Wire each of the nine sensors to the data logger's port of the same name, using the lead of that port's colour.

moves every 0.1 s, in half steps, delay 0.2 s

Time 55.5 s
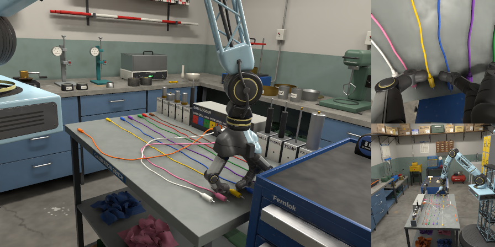C517 R536595421502600501591497542022t500476658i530625657m500522660r470624657e486422416

Rm500495500
Rt500504500m500495500
Rt500503500m500495500
Rt500503500m500495500
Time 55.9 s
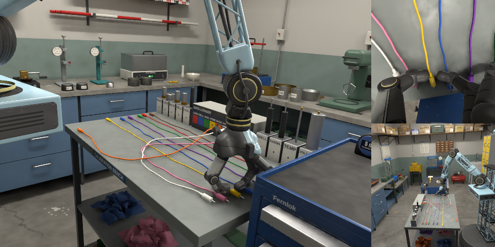C517 R536595420502600501591497542013t500481658i530625657m500517660r470624657e486422415

Rt500504500m500495500
Rt500504500m500495500
Rt500504500m500495500
Rt500500499m500499499
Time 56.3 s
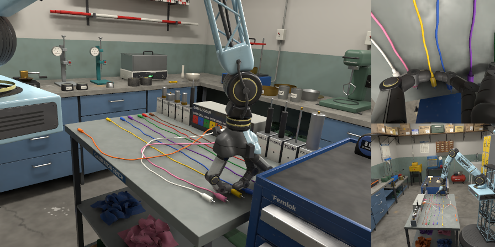C517 R536595420502600501591497542004t500484658i530625657m500511660r470624657e486422415

Rt500502498i500498501m500496497r500498502
R500498500t500503498i500494505m500495497r500495504
R500492500i500493506r500493506
R500484500i500492506r500492506
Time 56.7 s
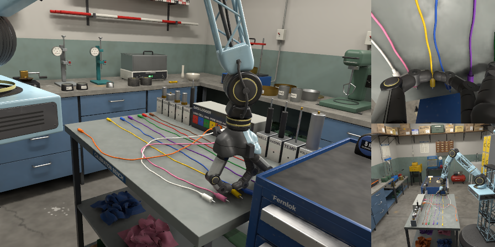C517 R536595420502600501591497542000t500486657i530622659m500509659r470623658e486421415

R500474500t500502499i500492506r500493505
R500470500i500493505r500493505
R500478500i500492505
Rr500496503
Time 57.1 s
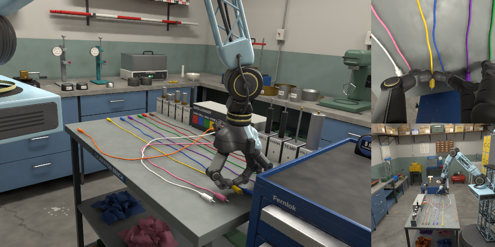C517 R536591420503600501591497542000t500486658i530613666m500509660r470614665e483418415

Rr500496503
hold
R498498500
R500490504500496498500i500501500m500497499
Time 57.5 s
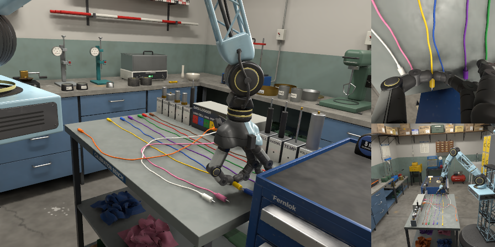C517 R536590420502600501591497542000t500486658i530607669m500509660r470609668e482418415

R505478505502488496500i500502499r500501500
R510464513503476496500
R514458518503464496500r500501499
R521462528503452496500
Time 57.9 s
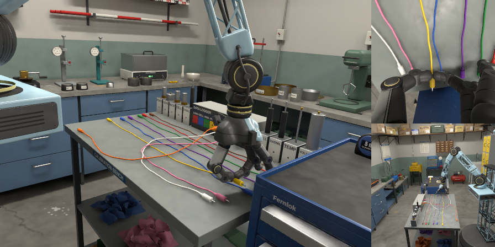C517 R537585422504600503587495550000t500486658i530609669m500508660r470610669e479415413

R527468537504444498500
R531478539502438500500m500497498
R531484541502436500500i500499501m500496498r500499501
R531488543502436500500i500498501r500497502
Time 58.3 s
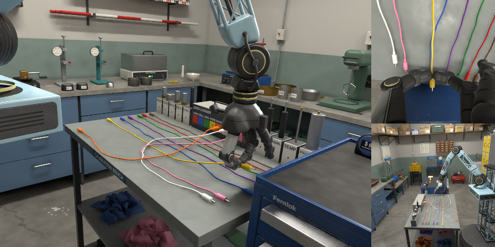C517 R542578429505600506561492579000t500486658i530609669m500508660r470610668e478413408

R531488543502436500500i500497502r500496503
R524488547500436500500i500497502
R513490555500438500500
R494492565502438500500
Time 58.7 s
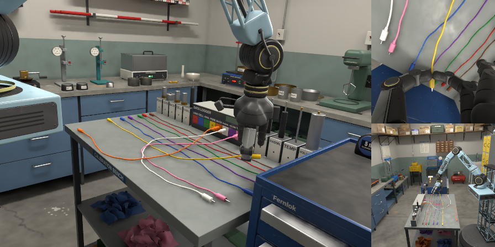C517 R548576438501600508517492598000t500486658i530607670m500508660r470607670e482416404

R475494576502438500500
R458496588502436500500
R448498599500438500500e496502537
R442500600500444500500e496504547
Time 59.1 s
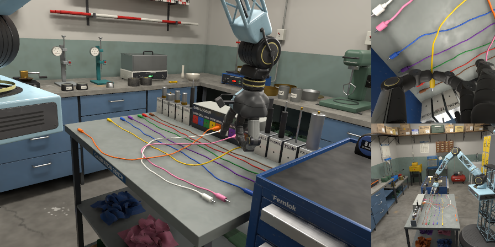C517 R544575454497600508471491595000t500486658i530606671m500508660r470606671e484418405

R440502602498452500500
R440504604496466500500
R440506606494478503500
R439508608494486501500m500497498
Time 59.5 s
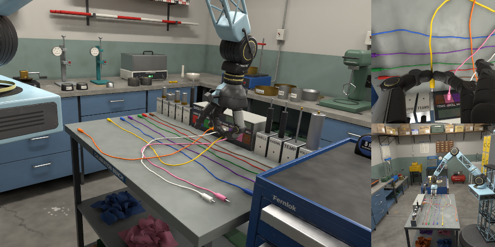C517 R532575475495600505440493580000t500486658i530606671m500508660r470606671e483419417

R439508608494492501500i500502499r500502499
R437510608492494501500i500503498r500503498
R443512608492494501500i500503498r500503498
R460514598490494499500
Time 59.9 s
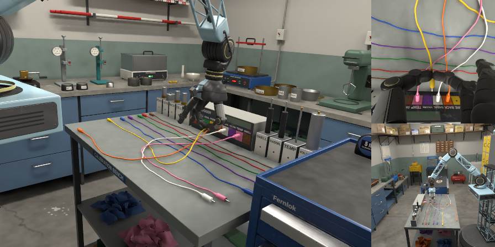C517 R519577498494600499434496575000t500486658i530607670m500508660r470607670e479422435

R480518583488496499500
R504522564486498500500
R520526546486498500500
R522520530490498501500i500501499r500501499
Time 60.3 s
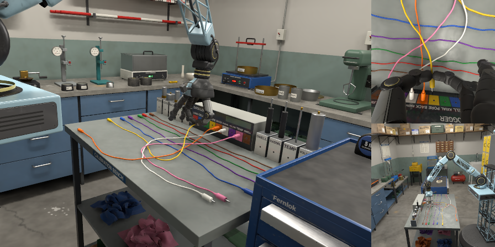C517 R514581516494599490432503573000t500486658i530609669m500508660r470609669e478430451

R516514516494500501500
R511506507
hold
R500498500500500498500
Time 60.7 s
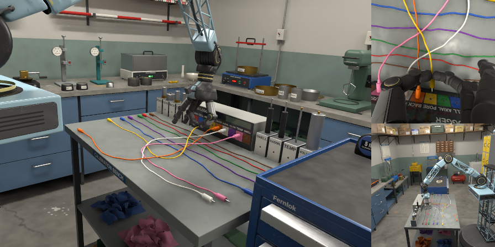C517 R517584520493599484431507572000t500486658i530610668m500508660r470610668e479438457

hold
hold
R502500500
R509498505
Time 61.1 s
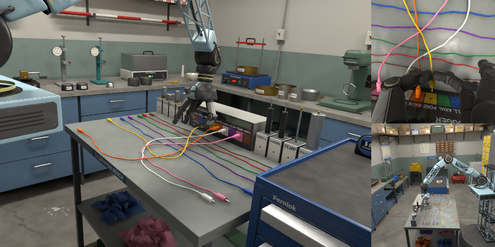C517 R517584520494599484431507572000t500486658i530610668m500508660r470610668e479437457

R516496512
R520496516
R520498516
R514502512
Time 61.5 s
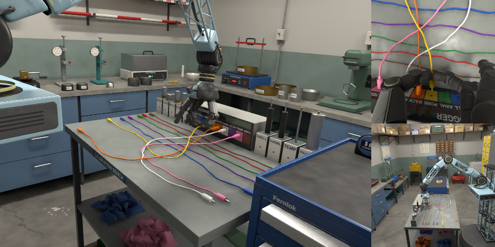C517 R520583522494599484431507572000t500486658i530610668m500508660r470610668e480439458

R509508509
R507510505
R506508503500500500500
R504504503
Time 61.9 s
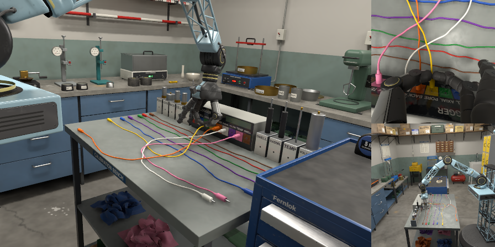C517 R523584524494599484431507572000t500486658i530610668m500508660r470610668e481442459

R504502503502500498500
R502502504509498491500
R499500506514494484500
R497498506520492479500
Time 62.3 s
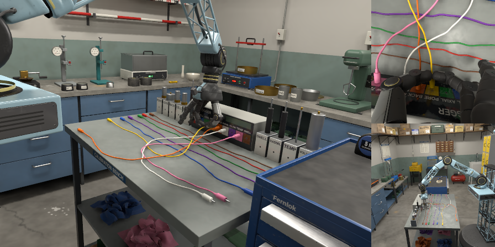C517 R523585525496599487431507572000t500486658i530610668m500508660r470610668e481441459

R497498506521492477500m500496498
R498498504521492477500i500499501r500498501
R499498506520492479500i500497502r500497502
R498498504513496488500r500497502
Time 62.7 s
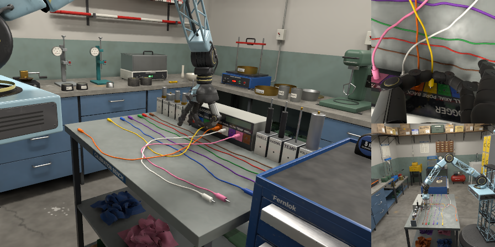C517 R523585526512599501428508569000t500485658i530610668m500508660r470610668e474432458

R498498502505498495500t500504498i500497502r500497502
hold
hold
R504498503i500499501m500495498
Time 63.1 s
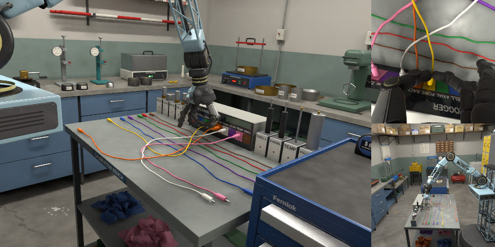C517 R523585526518598507427508568000t500485659i530607670m500508660r470606670e471429458

R507498507t500506497i500496502m500493497r500496502
R509498509i500495503m500493496r500493504
R509498511i500495503r500492504
R512498513i500494503r500493504
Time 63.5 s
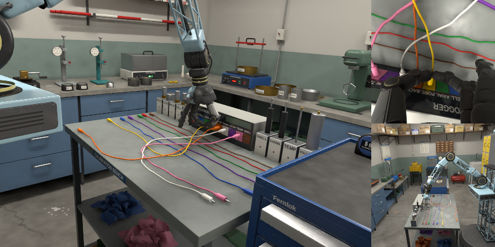C517 R523585527517598507428508568000t500485659i530603672m500508660r470603672e472430458

R514498514
R516498514
R514496512i500497501r500498501
hold
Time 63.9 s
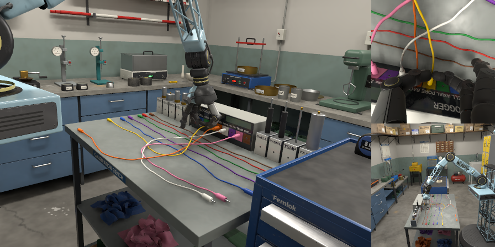C517 R524586527517598507428508569000t500485659i530598675m500508660r470596676e472431458

hold
R509496511t500505497i500502499m500494497r500502499
R505496505t500499498i500514493m500502499r500513492
R498496500t500493500i500521488m500511500r500522487
R489496493t500491500i500516490m500514500r500521486
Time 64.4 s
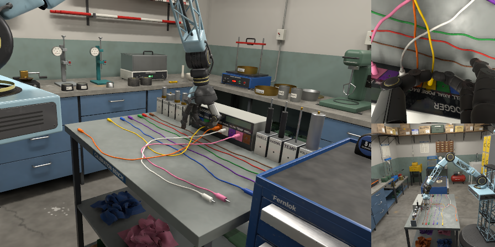C517 R524586527517598507428508569000t500485659i530597675m500508660r470596676e472430458

R484496486t500490500i500515489m500512501r500516489
R484496484t500495499i500512491r500510492
R486490486r500506495
R486482488
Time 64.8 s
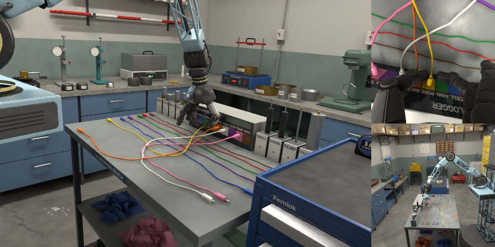C517 R522585526518598507427508568021t500477658i530619662m500521660r470621660e470428457

R486474486498500500500r500502498
R488468483496500500500
R497470478492500501500
R507478473488502499500
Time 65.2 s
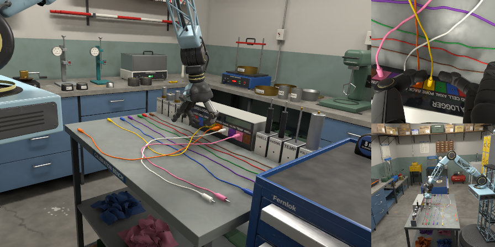C517 R519581523518598507427509568023t500476657i530624658m500522660r470622659e467423455

R521488471484502498500
R527494471479502496500
R530500466478504499500
R530500462480508498500
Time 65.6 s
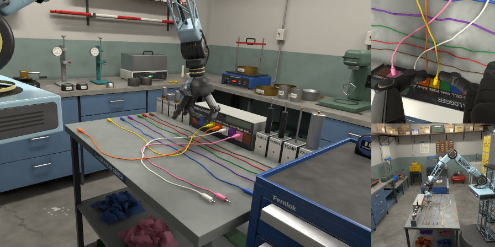C517 R521577517519598497428515568023t500476657i530624658m500522660r470623659e466423455

R528500450484516500500
R526500434490528501500
R526500414498542504500
R524498400505552505500
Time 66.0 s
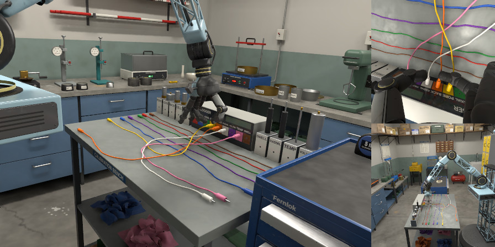C517 R527577507518597483434524571023t500476657i530624658m500522660r470623659e468425456

R521498391509560507500
R519498391511562507500
R521498389513562505500
R520498387512560503500
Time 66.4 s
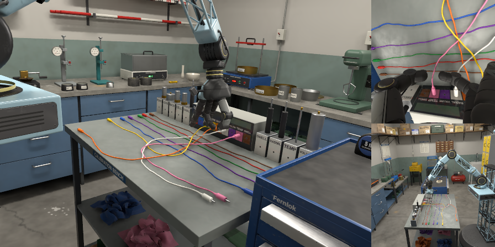C517 R532577486507598482466519592023t500476657i530624658m500522660r470623659e472421445

R520500387512560501500
R521500389512562501500
R519500389512562499500
R520498387512560497500
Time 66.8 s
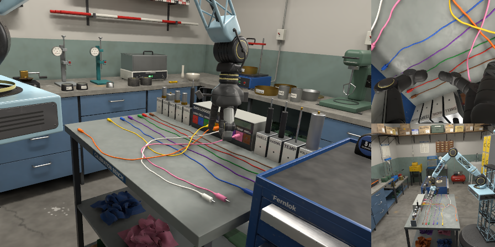C517 R536576463500600491509509599023t500476657i530624658m500522660r470623659e475417430

R518498387512560497500
R519498389511560495500
R518498397509556495500
R513498410507548493500
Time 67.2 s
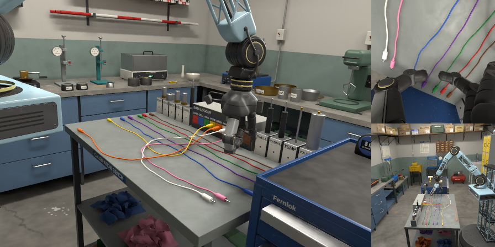C517 R540576439500600500552500586023t500476657i530624658m500522660r470623659e477413416

R510500434503536496500
R507500459502524496500
R504500481
R501500494500502500500
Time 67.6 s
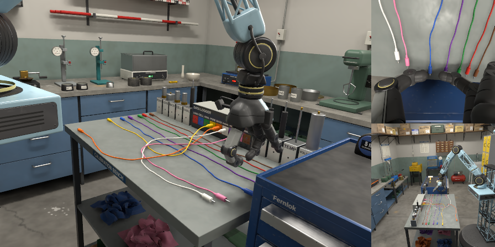C517 R543576423504600504576494565023t500476657i530624658m500522660r470623659e476411408

R500498500500500500500
hold
R498500502
R500510500500498500500
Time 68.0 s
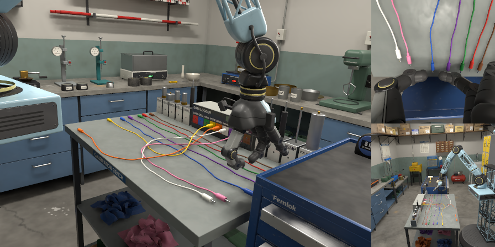C517 R543576421505600504578493562023t500476657i530624658m500522660r470623659e476411408

R500524500498496502500
R500542502498492502500
R501558506496490502500
R500564504496490502500
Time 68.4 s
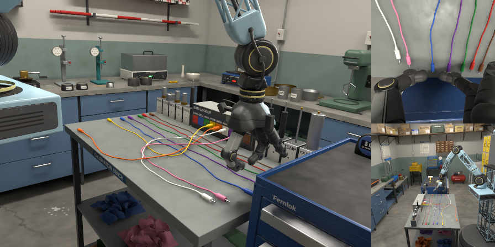C517 R543579421504600504577494564023t500476657i530624658m500522660r470623659e480414409

R500562504498490502500
R500550502
R500536500498496500500
R500520500
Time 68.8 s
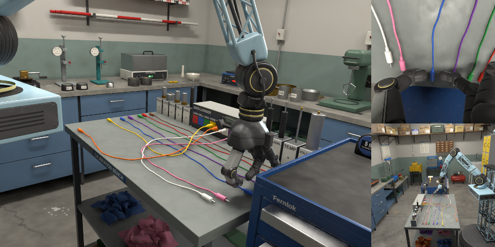C517 R543592422502600502572497569023t500476657i530624658m500522660r470623659e488423410

R500510500
Rr500502498
R500502500r500502498
Rt500500501
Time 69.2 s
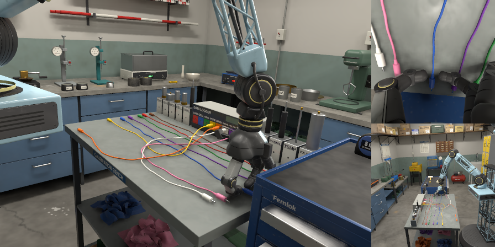C517 R544596422502600501571498570023t500476657i530624658m500522660r470623658e489425412

hold
Rt500501501m500498500
R500498500t500504501m500495500r500502498
R500496500
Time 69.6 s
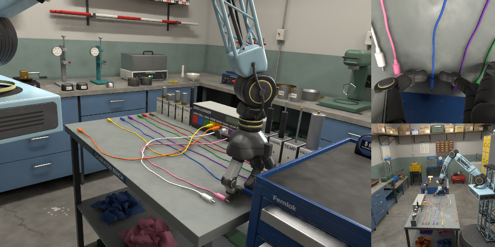C517 R544596422502600501571498570023t500476657i530624658m500522660r470623658e489425412

Rt500504500m500495500r500502498
R498498500t500504500m500495500
Rm500495500
Rt500504500m500495500
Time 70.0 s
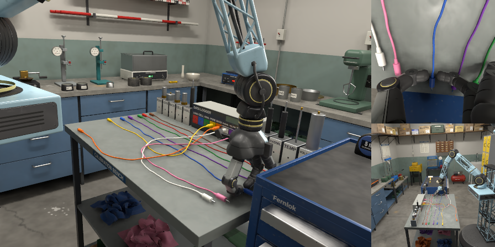C517 R544596422502600501571498570014t500480658i530624658m500517660r470622659e489424412

Rt500504500m500495500
Rt500504500m500495500
Rt500504499m500495500
Rt500505499
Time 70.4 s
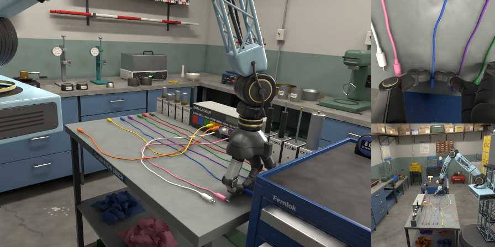C517 R544596422502600501571498570004t500484658i530624658m500511660r470622659e489424412

Rt500501499m500498499r500502498
R500498500t500503498i500498501m500494497r500500499
R500492500t500503498i500496504r500497502
R500484500i500495504r500497503
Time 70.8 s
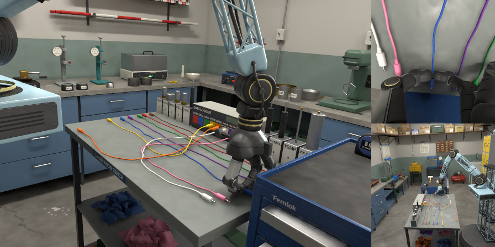C517 R543595422502600501571498570000t500486658i530624658m500509661r470622660e489424412

R500474500t500504498i500496503m500494497r500498502
R500470500i500495503r500498501
R500478500t500505498i500492506m500493496r500496503
Rt500505497i500492505m500492495r500495503
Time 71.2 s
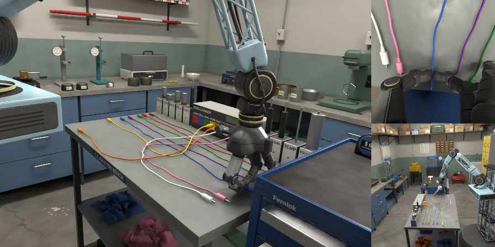C517 R544592422502600501571497570000t500486658i530617664m500508660r470617664e486421411

Ri500492505r500498502
Ri500492505r500499501
Ri500492505
R500492502502498500500t500504498i500492505m500493496
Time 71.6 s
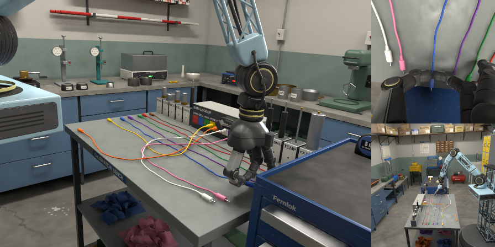C517 R544590422502600501571498570000t500486658i530607670m500508660r470608670e486420411

R502482504504492498500i500495503r500499500
R503468510505482495500i500498501m500494497
R506458519505470495500t500503498i500501499
R512456531506458497500m500495497r500497502
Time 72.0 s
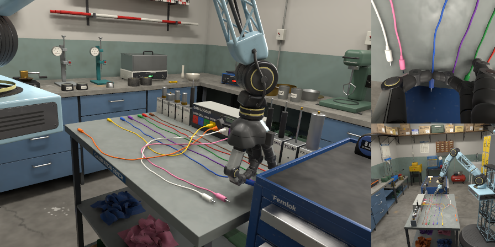C517 R544587423503600503568496573000t500486658i530599675m500508660r470608670e484418408

R517464538504446500500r500496502
R517474544502440500500i500501499r500497502
R518480550502436500500i500502499r500499500
R514484553502436500500i500503498r500499500
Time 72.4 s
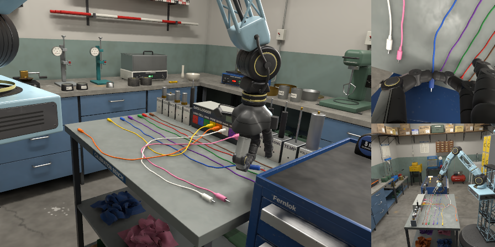C517 R546579429503600507540492591000t500486658i530600674m500508660r470604672e482415403

R509486555502436500500r500500499
R494488565500440500500i500502499
R475490580500444500500i500502499
R455496594500448500500
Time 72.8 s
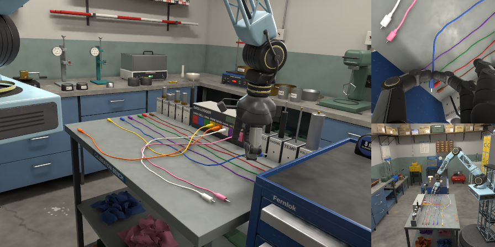C517 R549576441500600508494492599000t500486658i530603672m500508660r470603672e484417401

R444500600500452500500
R436502604500456502500
R432502607502458502500
R432502607502464502500
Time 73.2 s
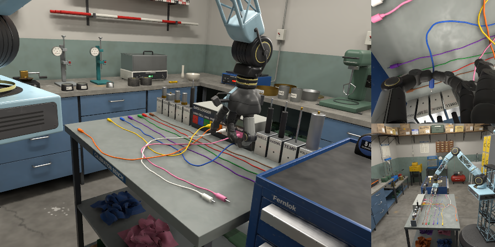C517 R539575460497600507458492590000t500486658i530604672m500508660r470604671e484418409

R432504607500472502500
R435506609500482502500
R435510611500490502500
R433510609500494502500
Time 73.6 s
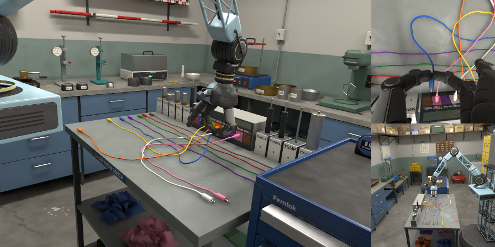C517 R525576483494600506438491578000t500486658i530604672m500508660r470604671e482420421

R433510609500496502500
R433508609500496502500
R435510609498494504500
R448514603
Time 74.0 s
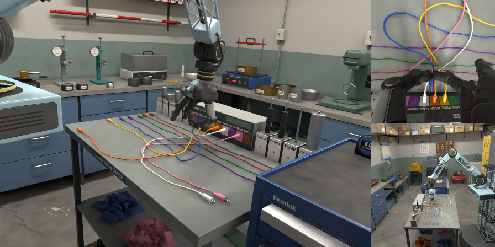C517 R511578506492600505434491575000t500486658i530604672m500508660r470604671e479423437

R467518591498496504500
R491520572501498506500
R513524555501498506500
R525524537498498504500
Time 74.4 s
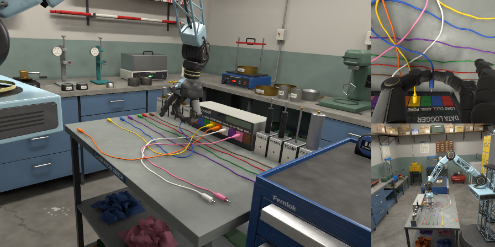C517 R501581527489599503432490573000t500486658i530604672m500508660r470604671e479431450

R521518522498500504500
R513508510
hold
hold
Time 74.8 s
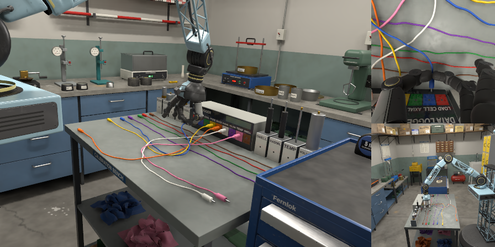C517 R505585534485599502432488572000t500486658i530604672m500508660r470604671e483439454

hold
R502500500
R509498505
R515496510
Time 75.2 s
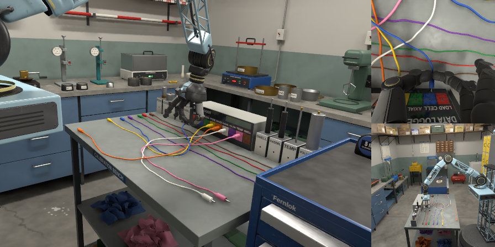C517 R506585534485599503432488572000t500486658i530604672m500508660r470604671e483439454

R518496514
R518498514
R514502512
R509506509
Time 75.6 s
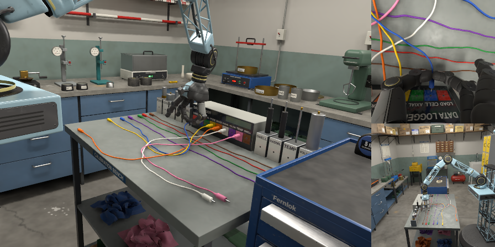C517 R509585537485599503432488572000t500486658i530604672m500508660r470604671e484441454

R507508507
R505508505
R505506505
R505500505502498498500
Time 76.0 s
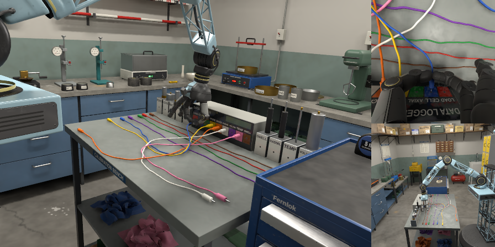C517 R511586538485599502432488572000t500486658i530604672m500508660r470604671e485444456

R504496503509498489500
R500494504516496480500
R498492504521494475500
R499494506521494477500
